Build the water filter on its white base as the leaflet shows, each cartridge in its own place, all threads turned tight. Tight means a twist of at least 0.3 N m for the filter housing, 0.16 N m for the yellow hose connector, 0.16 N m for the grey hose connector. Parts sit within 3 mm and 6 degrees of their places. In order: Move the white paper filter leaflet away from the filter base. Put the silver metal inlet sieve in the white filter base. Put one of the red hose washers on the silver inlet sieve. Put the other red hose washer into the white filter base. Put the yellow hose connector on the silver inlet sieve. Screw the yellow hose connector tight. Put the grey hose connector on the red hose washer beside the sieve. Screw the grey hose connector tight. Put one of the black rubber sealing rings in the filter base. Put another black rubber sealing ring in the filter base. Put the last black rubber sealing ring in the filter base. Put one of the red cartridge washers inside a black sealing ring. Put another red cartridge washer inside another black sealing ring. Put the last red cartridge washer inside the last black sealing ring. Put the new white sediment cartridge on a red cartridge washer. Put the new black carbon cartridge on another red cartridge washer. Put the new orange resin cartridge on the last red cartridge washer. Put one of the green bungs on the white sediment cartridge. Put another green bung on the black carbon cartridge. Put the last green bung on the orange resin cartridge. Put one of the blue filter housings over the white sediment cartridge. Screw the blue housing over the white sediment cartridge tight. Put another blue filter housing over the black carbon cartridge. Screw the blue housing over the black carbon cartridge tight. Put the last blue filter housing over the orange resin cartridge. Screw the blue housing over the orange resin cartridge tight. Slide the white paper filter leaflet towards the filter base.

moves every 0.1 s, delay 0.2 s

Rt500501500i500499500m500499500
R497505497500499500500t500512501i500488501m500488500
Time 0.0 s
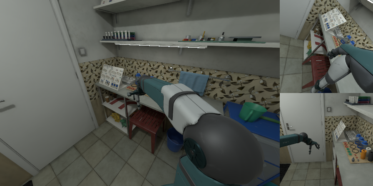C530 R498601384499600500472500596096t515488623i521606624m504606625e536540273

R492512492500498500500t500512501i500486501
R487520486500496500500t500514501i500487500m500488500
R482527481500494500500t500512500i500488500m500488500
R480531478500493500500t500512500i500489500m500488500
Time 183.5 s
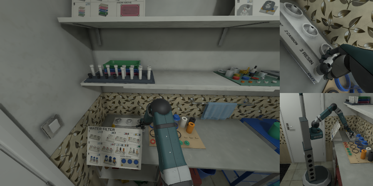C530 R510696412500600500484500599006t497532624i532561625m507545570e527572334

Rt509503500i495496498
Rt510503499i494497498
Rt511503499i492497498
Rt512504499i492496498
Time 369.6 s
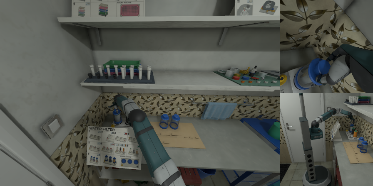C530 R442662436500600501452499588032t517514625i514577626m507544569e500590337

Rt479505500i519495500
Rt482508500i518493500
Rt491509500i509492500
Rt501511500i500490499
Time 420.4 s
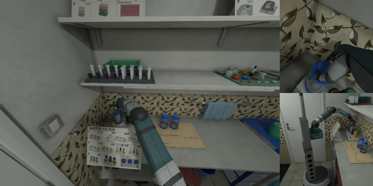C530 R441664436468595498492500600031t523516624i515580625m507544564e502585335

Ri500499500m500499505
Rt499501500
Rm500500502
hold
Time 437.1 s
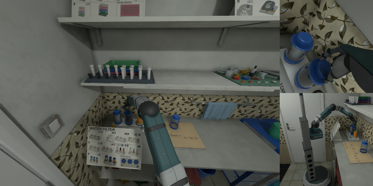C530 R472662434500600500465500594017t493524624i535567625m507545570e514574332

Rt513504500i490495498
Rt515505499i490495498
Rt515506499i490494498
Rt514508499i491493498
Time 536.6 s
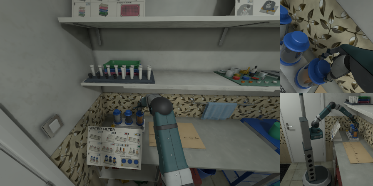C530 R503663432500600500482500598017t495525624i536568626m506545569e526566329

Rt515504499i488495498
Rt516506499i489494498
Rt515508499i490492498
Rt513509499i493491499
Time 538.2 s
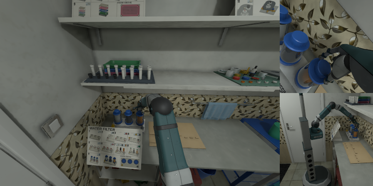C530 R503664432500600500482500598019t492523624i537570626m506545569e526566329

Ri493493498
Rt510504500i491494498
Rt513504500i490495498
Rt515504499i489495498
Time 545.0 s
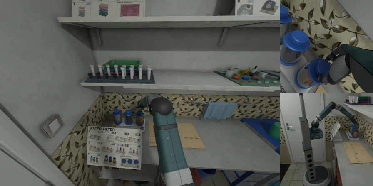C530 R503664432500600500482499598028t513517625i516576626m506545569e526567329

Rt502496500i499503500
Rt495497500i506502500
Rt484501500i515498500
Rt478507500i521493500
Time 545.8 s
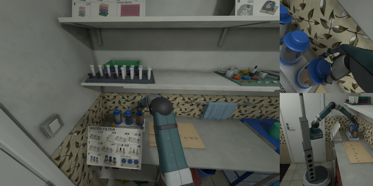C530 R503664432500600500482500598024t493520624i537572626m506545569e526567329

Rt508507501
R500500500t508506501i493492499
Rt509504501i492493499
Rt512504500i491494498
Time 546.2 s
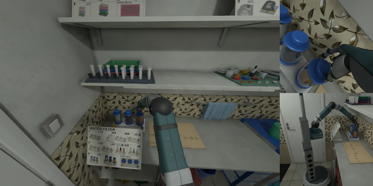C530 R503664432500600500482500598016t494526624i536568626m506545569e526567329

Rt514504500i490495498
Rt516504499i489495498
Rt517505499i488494498
Rt518506499i489493498
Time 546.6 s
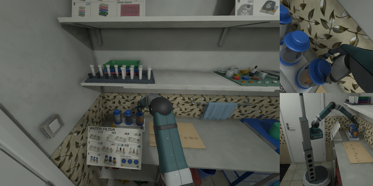C530 R503664432500600500482500598022t498522624i529572626m506545569e526567329

Rt518508500i491491499
Rt513509500i494491499
Rt507505499i496495499
Rt505498500i497501500
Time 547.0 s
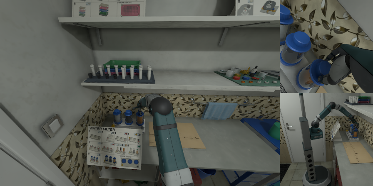C530 R502664432500600500481500598028t512517624i517576626m506545569e526567329

Rt504496500i498504500
hold
Rt500498500i500502500
Rt499499500i502501500
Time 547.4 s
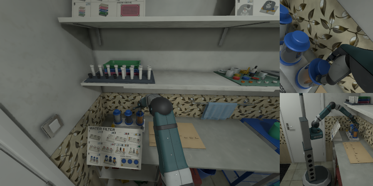C530 R503664432500600500482500598033t517514624i513579626m506545569e526567329

Rt498499500
Rt500501500i499500500
Rt499500500i500500499m500499504
Rm500499505
hold
R499500500500495497500i501501500
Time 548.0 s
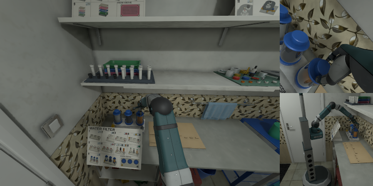C530 R503664432500600500482500598034t516513624i514580626m506545570e526567329

R498500500501489492500m500500501
R498501500503486490500
R498500500504485490500
R498500499504485490500
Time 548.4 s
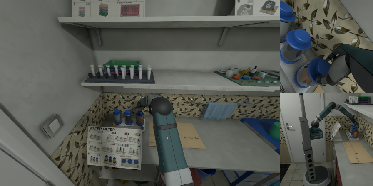C530 R503664432505600501474500597034t515513624i515580625m506544574e526567329

R498500499505485490500
R499500499504490493500
R500500499501496497500
hold
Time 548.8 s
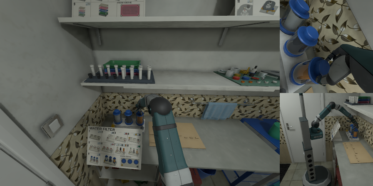C530 R503664432519598511453500588034t515513624i515581625m506544574e525566329

Rt500502500i500498500
Rt500505500i500495500
hold
Rt500505500i500495500
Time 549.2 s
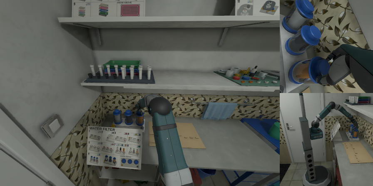C530 R503664432522597512450500587033t515514624i515580625m506544574e525566328

Ri500495499
Rt501512498i501487498m500500497
Rt501520496i502480496
Rt501521496i502480496m500500497
Rt502522495i503478495m500500497
Ri502478495m500500497
Rm500500497
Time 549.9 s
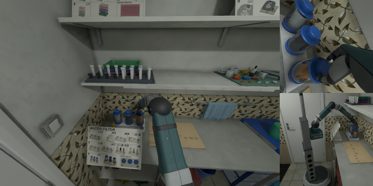C530 R503664432521597512450500587028t515517624i515576625m506544571e525566328

R500499501499504503500m500500497
R501499501497511507500
R502499502496514510500m500500497
R503499501496515510500
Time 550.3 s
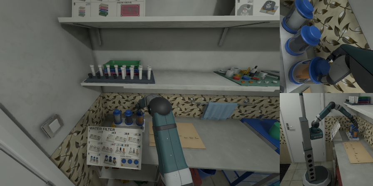C530 R503664432520597511452500588028t514517624i515576625m506544567e525566329

R503499501496515510500t507523496i502480496m500500497
R504499501497516511500
R505499501497516511500t513523496m500501499
R505499500498516510500
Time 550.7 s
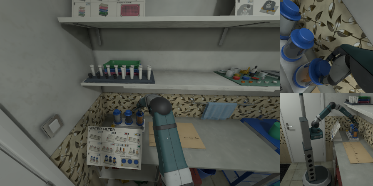C530 R502664432507600502472500596027t507517624i516575625m506544564e525567329

R505499500499515511500t517523496
R505500500499516511500
R506500500499516511500
R506500499500516511500
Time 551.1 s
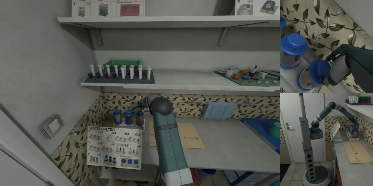C530 R502664432491600500494499600028t508517624i516574625m506545563e526566329

R506500499502516512500t516523495
R507501499502515512500
R506501499501511508500
Rt518522496
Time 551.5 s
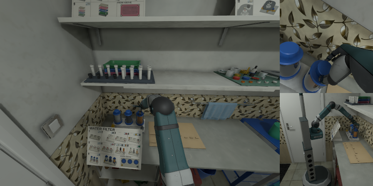C530 R502664432475597504516500599027t508518624i517575626m506545563e527565328

R507500500500502501500t509520496i500479495
R506500500
hold
hold
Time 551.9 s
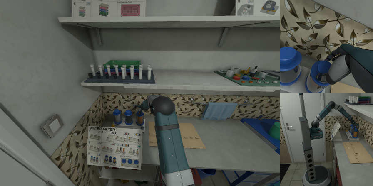C530 R503664432468594508524500597026t517519624i517575626m506545563e528565327

R501500500500500500500
hold
hold
Rt501517496
hold
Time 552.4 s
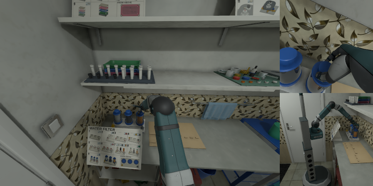C530 R502664432468594508524499597024t521521624i515575625m506545563e527565327

Rt500509498i501490498
Rt501500500i500501500
Rt500498500i500502500
Rt500496500i500504500
Rt498491500i500507500m500499503
Rt495491500i500507500m500499506
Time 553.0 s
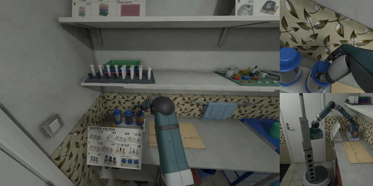C530 R502664432468594509524499597027t522519624i515577625m506545563e527565328

Rt494494500i500504500m500498507
Rt496498500i500501500m500500506
R499500500t498500500i500499500m500500505
Rt499501500
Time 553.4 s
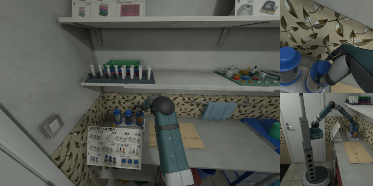C530 R502664432468594508524500597038t518511624i515584626m506544569e527565328

Rm500500502
Rt499500500
R501500500
R502499500499498498500
R503499500498492493500
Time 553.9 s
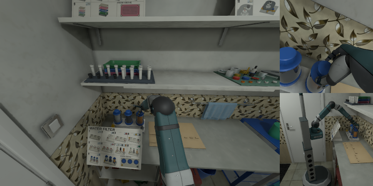C530 R502664432468594508524500597037t516511624i515583626m506544574e527565328

R503500501498487489500
R501500501498485488500
R499499501499485488500
R498499500500485489500
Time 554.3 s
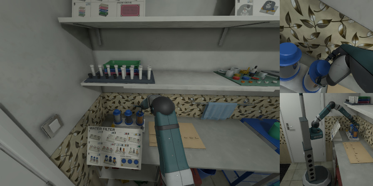C530 R504664432477597503514500599038t515511624i515583626m506544574e527565328

R497500500501485489500
R497500500501485489500
R497500500501484489500
R498500499502485489500
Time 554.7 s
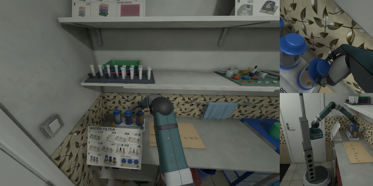C530 R504664432494600500491500600038t515511624i515583626m506544574e527567329

R498500499503485490500
R498500499504485490500
R498500499503488492500
hold
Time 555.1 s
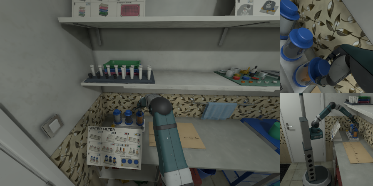C530 R503664432510599503468500595038t515511624i515583626m506544574e525567329

hold
R500500500500500500500
Rt500505500i500495500
hold
Ri500495500
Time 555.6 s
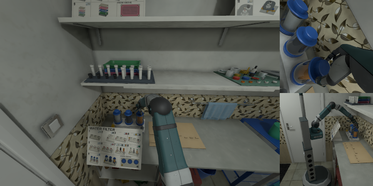C530 R503664432517598508458500591038t515511624i515583626m506544574e525567329

Rt500504500i500495500
Ri500495500
Rt500499500i500499500
Rt501509499i501490498m500500499
Rt501519497i502481496m500500497
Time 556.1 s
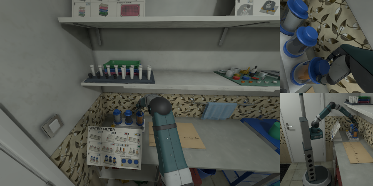C530 R503664432517598508458500591028t515516624i515576625m506544573e525567329

Rt502525495i503475494
Rm500500497
Rt502525494i503474493m500500497
Rm500500497
Rm500500497
hold
R501500500500503502500m500500497
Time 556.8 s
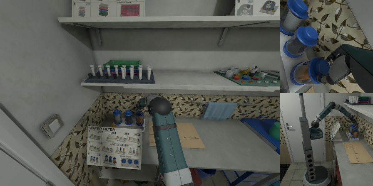C530 R503664432517598507458500591027t515518624i515575625m506544568e525567329

R502500500498508506500
R502499501497512508500m500500497
R503500501497513509500
R503500501497514509500
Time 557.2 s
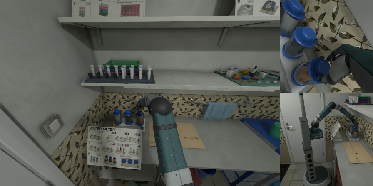C530 R503664432512599505465500594027t513518624i516575625m506544565e525567329

R504499501498514510500t508525494m500501499
R505499500498514510500t511525495
R505500500498514510500t514526495i501476494
R506500500499514510500
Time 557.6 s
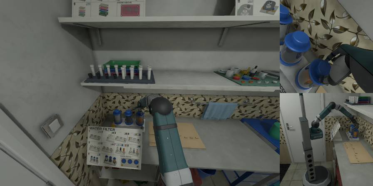C530 R503664432500600500482500598027t507518624i517575625m506544563e526567329

R506500500500514510500t519526495
R507500500500514510500t522525495i500475493
R507500500500515511500t525525495i499475493
R505501499501512509500
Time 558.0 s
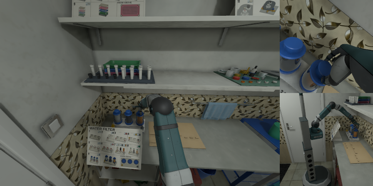C530 R502664432484599501503499600025t501519623i518575626m506545563e526566329

R503501499
hold
hold
R499500500500500500500 B500500500
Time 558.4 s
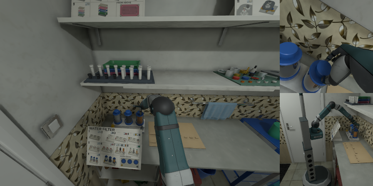C530 R502664432476597504514499599024t501520622i517575626m506545563e527565328

hold
hold
hold
Rt523521497i501478495
Rt510508500i500491498
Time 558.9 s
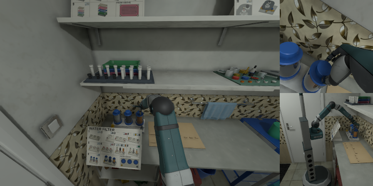C530 R502664432476597504513499599024t501520622i516575625m506545563e526565328

Rt500499500i500501500
Rt501497500i500502500
Rt501495500i500504500
Rt507490501i500507500m500499504
R503500500t511492502m500498507
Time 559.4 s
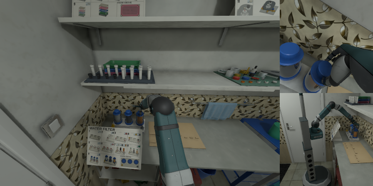C530 R502664432476597504514499599029t500518622i516578626m506545563e527565328

Rt511496502i499502500m500498507
Rt508500501m500500506
Rt505501501m500501504
Rm500501503
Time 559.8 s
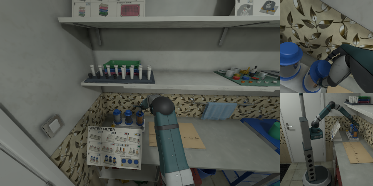C530 R503664432476597504515499599038t511510624i515584626m506542570e527565328

R499500500
Rt501500500m500500501
hold
hold
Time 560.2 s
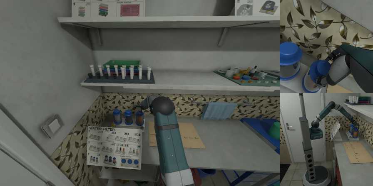C530 R503664432476597504514499599038t514511625i515583626m506543574e527565328

R502495500500501500500
R503490500500502501500
R503489500
R501490500
R500493500
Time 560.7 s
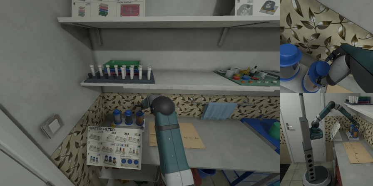C530 R503662432475597504516500599038t515511624i515583626m506543574e528564327

hold
hold
hold
Ri500501500m500500501
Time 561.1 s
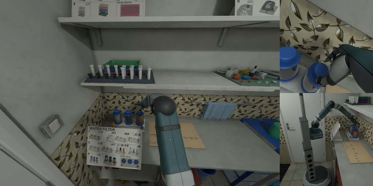C530 R503659432475597505516500599038t515511624i515583626m506543574e528563326

Rt500495501i501506501m499501512
Rt500487501i504512501m498512533
Rt500481499i505518499m498540546
Rt500483498i505513499m499559536
Ri503509498m500542517
Rm500523501
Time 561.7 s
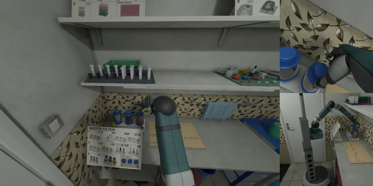C530 R503659432475597505516500599064t515498625i518597626m504556610e528563326

Rm500510499
Rm500507499
hold
hold
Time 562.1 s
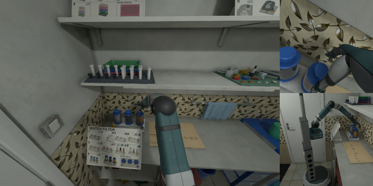C530 R503659432475597505516500599096t515488623i521605624m504602625e528563326

hold
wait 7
R500490500
R499480499
R495478493499499500500
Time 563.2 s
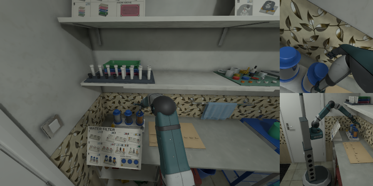C530 R503659431475597504516500599096t515488623i521606624m504606625e528563326

R490481487498499500500t500510501i500495501m500494500
R482484478497498501500t500517501i500488501m500487500
R475486470496497501500t500516501i500486500m500488500
R471487464495497502500t500514500i500489500m500488500
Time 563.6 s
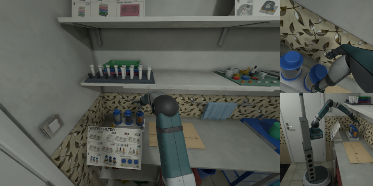C530 R500650427474597502515501599093t515494624i521602625m504602625e528559321

R468488462494498503500t500513500i500488500m500488500
R467489462493499503500t500513500i500487500m500488500
R466490462492499503500t500510500i500488500m500488500
R466490462492499502500t500503500i500495500m500490500
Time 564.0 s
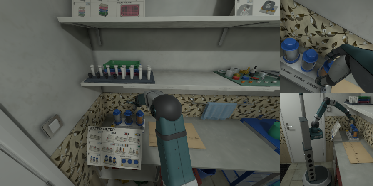C530 R488644412471596495511509599057t515513624i521584625m504585625e525553311

R466490461493498502500t500502500i500495500m500495500
R466490461493498501500t500498500i500499500m500499500
R466491461493497501500t501507499i500494499m500498499
R467493462494496500500t500502500i500498500m500498500
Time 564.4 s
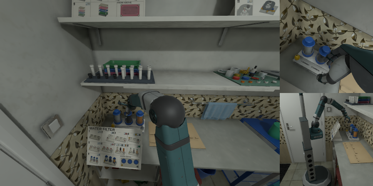C530 R474640395469594484509519598041t515519624i521575625m504575625e523548302

R469495464494496500500t501510499i500493499m500496500
R473499469495496500500t500498500i500501500m500501500
R479504474497496500500m500501500
R487508481498497500500t499496501
